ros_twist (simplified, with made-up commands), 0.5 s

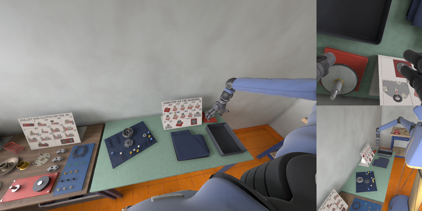R 611 -731 953, -1 7 -100, 0 100 7, 114, tips 0 -69 176, 15 67 178, -15 67 178. Base. Camera 133 -36 1732, 69 -20 -69, -29 -96 -1

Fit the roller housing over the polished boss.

twist: {linear: {x: -0.009, y: 0.236, z: -0.005}, angular: {x: -0.02, y: -0.01, z: 0.00}}
gripper: {position: 0.114}
thumb: {thumb_x: 0.000, thumb_y: 0.000, thumb_z: 0.000}
index: {index_x: 0.000, index_y: 0.000, index_z: 0.000}
middle: {middle_x: 0.000, middle_y: 0.000, middle_z: 0.000}
cmd_vel: {linear: {x: 0.000, y: 0.000}, angular: {z: -0.002}}
